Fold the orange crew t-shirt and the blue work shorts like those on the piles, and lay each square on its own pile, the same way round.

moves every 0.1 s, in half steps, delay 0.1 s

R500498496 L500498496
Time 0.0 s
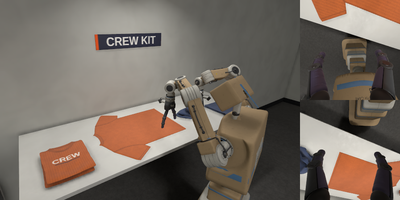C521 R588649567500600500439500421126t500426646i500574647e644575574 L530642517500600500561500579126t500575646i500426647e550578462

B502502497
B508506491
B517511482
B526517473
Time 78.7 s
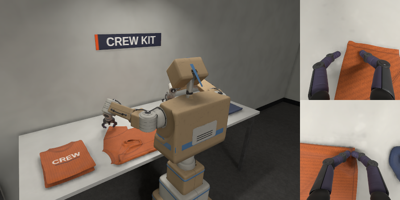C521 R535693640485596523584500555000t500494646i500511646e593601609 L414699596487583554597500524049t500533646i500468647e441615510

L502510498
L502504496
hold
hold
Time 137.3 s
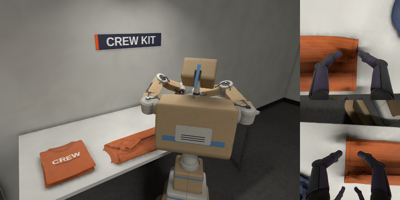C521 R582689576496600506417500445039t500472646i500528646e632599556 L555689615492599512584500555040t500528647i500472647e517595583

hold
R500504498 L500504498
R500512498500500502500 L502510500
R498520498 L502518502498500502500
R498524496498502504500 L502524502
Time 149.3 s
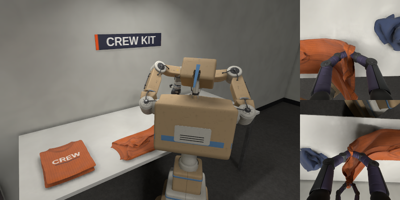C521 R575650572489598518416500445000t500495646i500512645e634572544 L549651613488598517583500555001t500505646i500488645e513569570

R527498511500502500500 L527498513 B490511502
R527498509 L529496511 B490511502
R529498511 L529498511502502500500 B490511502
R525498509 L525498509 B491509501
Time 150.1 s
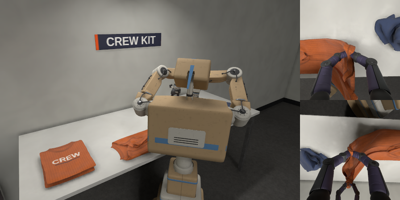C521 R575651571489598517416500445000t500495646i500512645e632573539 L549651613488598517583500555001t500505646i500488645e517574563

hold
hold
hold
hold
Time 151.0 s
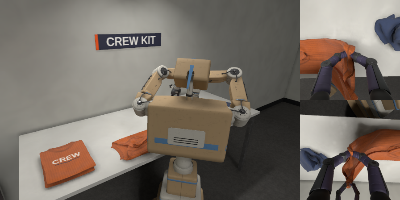C521 R575651571489598517416500445000t500495646i500512645e632573539 L549651613488598518583500555001t500505646i500488645e517575562

B480521500
B474526500
B468532500
B463537501
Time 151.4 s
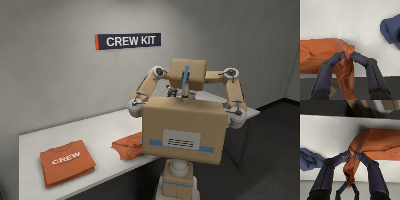C521 R566650565489598518416500445000t500495646i500512645e623573533 L540651607488598518583500555001t500505646i500488645e507574556

B459542501
B456545501
B453547500
B451550500
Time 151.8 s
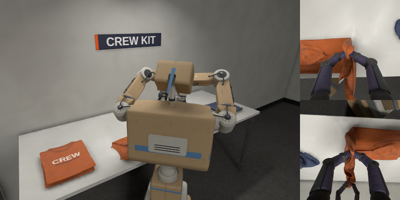C521 R546650553489598518416500445000t500495646i500512645e603573521 L520651594488598518583500555001t500505646i500488645e487574544

B450551500
B451550501
B453548501
B456545501
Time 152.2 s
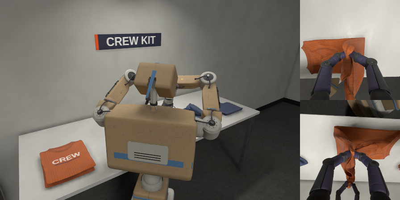C521 R522650537489598518416500445000t500495646i500512645e579573505 L495651579488598518583500555001t500505646i500488645e463575528

B458542500
B462538500
B467533500
R502498498 B473528501
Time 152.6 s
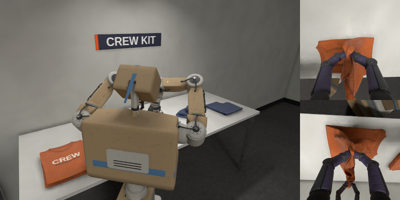C521 R501650524489598517416500445000t500495646i500512645e558573492 L475651566488598518583500555001t500505646i500488645e443575515

B480521501
B485515500
B492508500
hold
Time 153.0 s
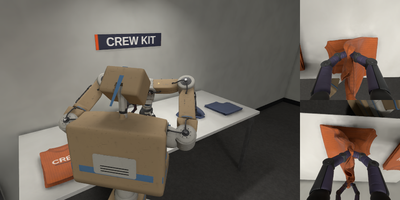C521 R490651518489598517417500445000t500495646i500512645e547573486 L463651559489598518583500556001t500505646i500488645e432575508

hold
hold
hold
hold
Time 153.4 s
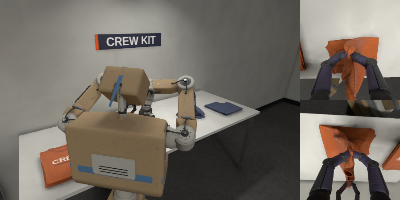C521 R489651517488598517417500445000t500495646i500512645e546573485 L463651559488598517583500556001t500505646i500488645e431575507

hold
hold
hold
hold
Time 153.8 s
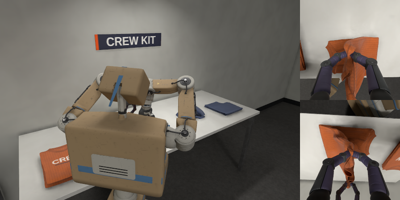C521 R489651517489598517417500445000t500495646i500512645e546573485 L463651558488598518583500556001t500505646i500488645e431575507

hold
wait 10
R493506493 L491506493
R483516488498500500500e483502504 L483516488
R476526485496500498500e471500503 L474526483498500498500
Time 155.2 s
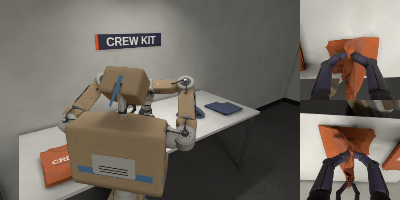C521 R488652516488598517417500445000t500495646i500512645e546573485 L462652558488598518583500556001t500505646i500488645e430575508

R470532484e465506506 L470532480496500498500
R468538482496500498500 L468538480496502498500
R470540482496500498500 L470540482
R472540483496500498500 L472540483498500498500
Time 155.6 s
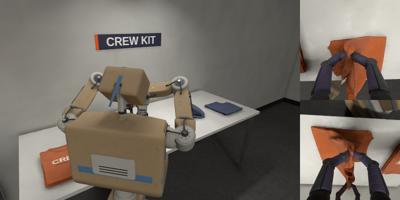C521 R483659513491599514417500445000t500495646i500512645e540574487 L456659555490598516584500555001t500505646i500488645e421575512

R474540483 L474540483496500498500
R476542485496500498500 L474540483496500498500
R475542487494500497500 L476540485496500498500
R477538487 L477538487
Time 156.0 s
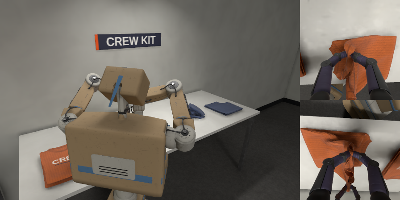C521 R477668511493599512417500445000t500495646i500512645e533580489 L451668552491599514584500555001t500505646i500488645e414578516

R481536488496500498500 L481536488496500500500
R487528490 L487528490
R491520493 L491520493498500498500
R496508496500500500500
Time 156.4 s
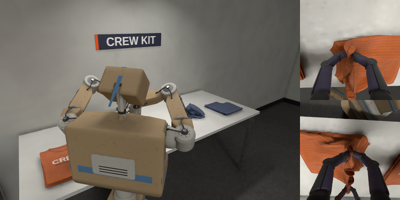C521 R473675509494599509417500445000t500495646i500512645e527585491 L447675550492599512584500555001t500505646i500488645e410582519

R500502496 L498500496500500500500
hold
hold
hold
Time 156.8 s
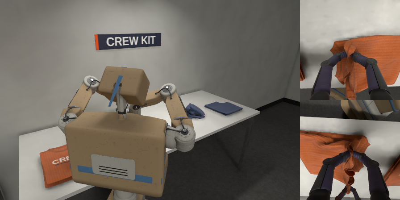C521 R473676509494599509417500445000t500495646i500512645e526586492 L447676550492599512584500555001t500505646i500488645e408583519

L502498498
R504496498 L504498500 B498502500
R510496503 L510498503 B497503500
R513498506 L512496503 B495505500
R517498508 L517496508 B493507500
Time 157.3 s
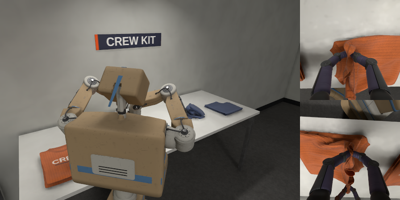C521 R473676509494599509417500445000t500495646i500512645e526586491 L447676550492599512584500555001t500505646i500488645e409583519

R521498509 L521496511 B492509500
R523496511 L523498511 B491510501
R527498513 L525498513 B490510501
R526498515 L527498513 B489511500
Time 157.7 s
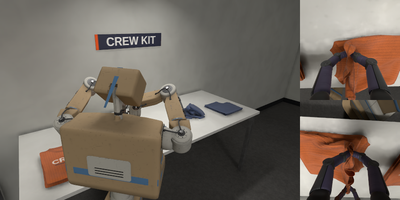C521 R473676509494599509417500445000t500495646i500512645e526586489 L447676550492599511584500555001t500505646i500488645e409584516

R529498513 L527496513 B489511500
R528498515 L527496513 B488512500
R527498513 L527498513 B489511500
R523496513 L525498513 B490510500
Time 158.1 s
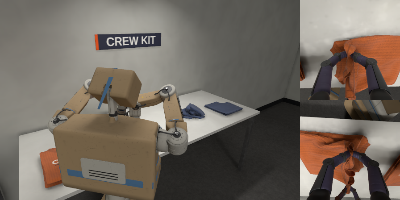C521 R473676509494599509417500445000t500495646i500512646e525586486 L447676550492599511584500555001t500505646i500488645e411586512

R523496511 L523498513 B491509501
R521498509 L519496508 B492508500
R513498506 L513496506 B494507500
R510498503500502500500 L510498503 B496505500
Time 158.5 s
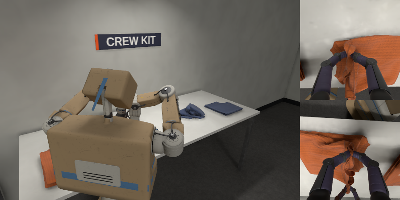C521 R473676509494599509417500445000t500495646i500512646e524586483 L447676550492599511584500555001t500505646i500488645e412589507

hold
R504498498
L500496498
hold
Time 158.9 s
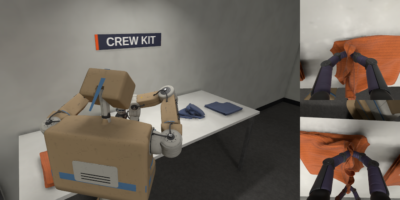C521 R473676509494599509416500445000t500495646i500512646e524586483 L447677550492599512584500555001t500505646i500488645e413590506

hold
hold
hold
R495504493 L493504493
R487512490 L487512488
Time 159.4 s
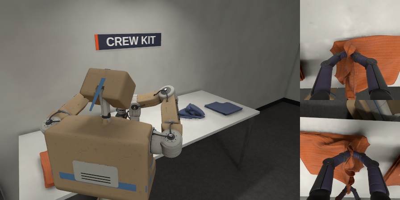C521 R473676509494599509416500445000t500495646i500512646e524586483 L447676550492599512584500555001t500505646i500488645e413589506

R480524486 L482522484
R478530483 L478528481
R478534481 L476534481
R480534484 L478536483
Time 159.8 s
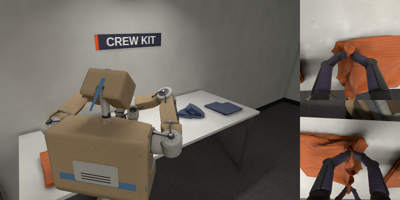C521 R470681507494599509416500445000t500495646i500512646e521589484 L444681548492599512584500555001t500505646i500488645e408590508

R482536486 L480536484
R484538486 L482536486
R485534488 L486534486
R487530488 L487532488
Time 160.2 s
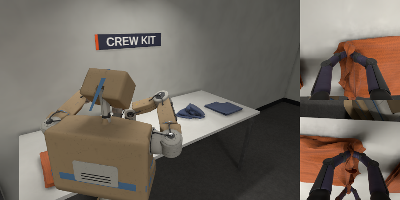C521 R466689504494599509416500445000t500495646i500512646e517595485 L440689545492599512584500555001t500505646i500488645e404594511

R491524491 L491524491
R495518493 L493518493
R498508496
hold
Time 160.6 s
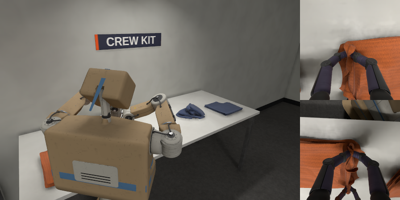C521 R464695503494599509416500445000t500495646i500512646e514599486 L438695544492599512584500555001t500505646i500488645e402597512

hold
hold
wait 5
Re507520505
Re513542508
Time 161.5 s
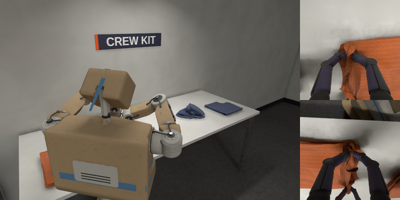C521 R464695503494599509416500445000t500495646i500512646e514599486 L438695544492599512584500555001t500505646i500488645e402597512

Re515552508
R498498496t500522486i500467480 L496498496t500478486i500534480
R493496493500500498500t500503495i500486493 L493496493t500496495i500514493
R487496490t500483500i500509500 L487494490t500517500i500492500
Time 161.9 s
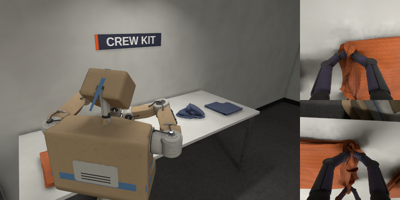C521 R464695503494599509416500445001t500495646i500512646e516607488 L437695544492599512584500555001t500505646i500488645e402597512

R487496488498500498500t500478501i500516501e482490498 L487494488t500522500i500484501
R487496488t500477501i500521502e486488498 L487496488t500523501i500480502
R489496489t500487500i500513501 L489496489t500512501i500486502
R487496488t500497500i500505501 L487498490t500503500i500495500
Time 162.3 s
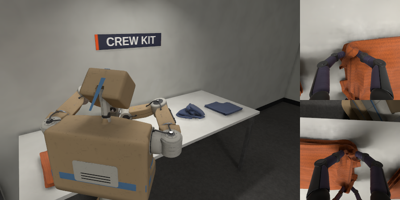C521 R461695501495600508416500445033t500474646i500524646e513605487 L435695542492599512584500555033t500526646i500477646e399596513

R489496491498500500500 L487496490
R489498491i500499500 L487498488t500498500i500501500
R487500488t500501500 L489498489
R487502488t500501500e490516501 L487500488
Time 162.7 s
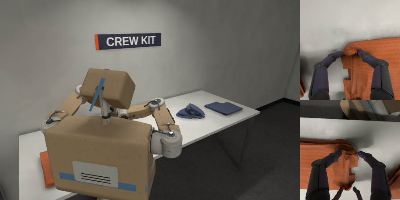C521 R459694499496600507416500445041t500471646i500529647e510605487 L432695540492599512584500555041t500529646i500472646e396595513

R489502491498500500500e492522503 L487502490
R493502491e492518501 L489504491
L489506489
R498496498 L493498493
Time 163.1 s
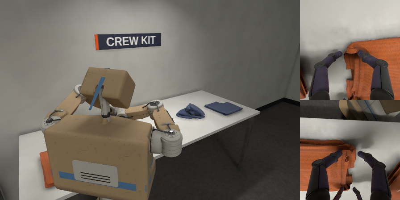C521 R456696497496600506416500445040t500472646i500528647e508609487 L430696538492599512584500555040t500528646i500472647e394595514

hold
hold
hold
hold
R501478494502500500500 L502478496
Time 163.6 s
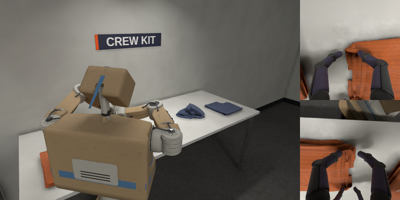C521 R456695498496600506416500445040t500472646i500528647e508608487 L428696538492599512584500555040t500528646i500472647e393595514

R499458494 L502454496
R501434494506500503500e507444495 L506430499
R506420499508500503500e515420492 L512414503502500502500
R517412506509500505500e530410487 L521410509504500504500
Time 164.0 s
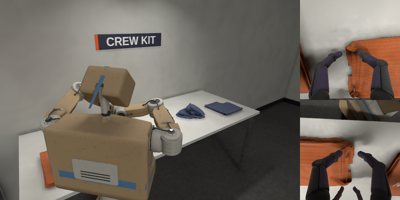C521 R455688497495600508416500445040t500472646i500528647e509603486 L429689538493599512584500555040t500528646i500472647e392590513

R528416515509500507500e542412483 L528414515505500505500
R536426520509500507500e552432484 L536426520505500505500
R538438523507500505500e552456488 L536438520506500503500
R532454520504500504500 L528456517504500502500
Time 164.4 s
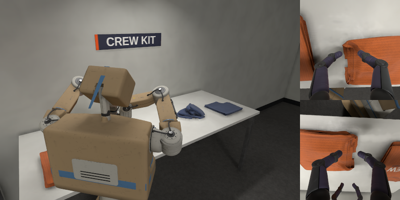C521 R460672500491598515416501445040t500472646i500528647e516585483 L434672541490598515584500555040t500528646i500472647e397580508

R524468515504500502500 L521468512504500502500
R515482508
L502492500
hold
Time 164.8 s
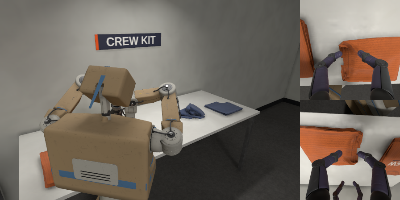C521 R465665504489598518416500445040t500472646i500528647e523582482 L439665545488598517584500555040t500528646i500472647e403577506

hold
hold
hold
B502499500
B506494500
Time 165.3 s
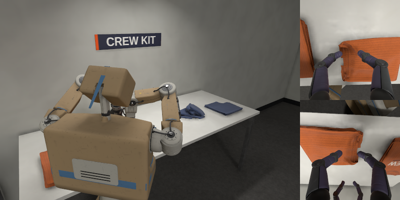C521 R465665504489598518416501445040t500472646i500528647e523581482 L439665545489598517584500555040t500528646i500472647e403577506

B513487500
B521480500
B528474500
B533469500
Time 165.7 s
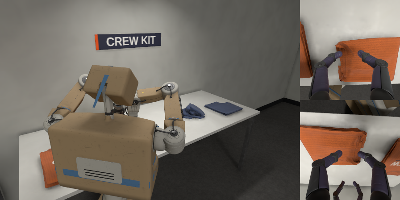C521 R471665507489598518416501445040t500472646i500528647e529582486 L444665548489598518584500555040t500528646i500472647e409578509

B538464500
B541461500
L502496496 B543459500
B544459500
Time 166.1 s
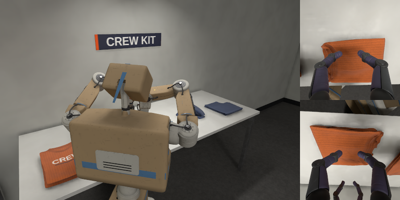C521 R487665519489598518416501445040t500472646i500528647e545582497 L461665560489598517584500555040t500528646i500472647e425577521

B544459500
B541461500
B538464500
B533469500
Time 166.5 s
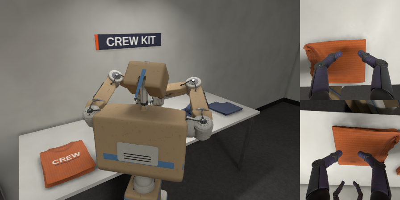C521 R508665533489598518416500445040t500472646i500528647e565581511 L481665574488598517584500555040t500528646i500472647e445577535

B527475500
B520481500
B513488500
B506495500
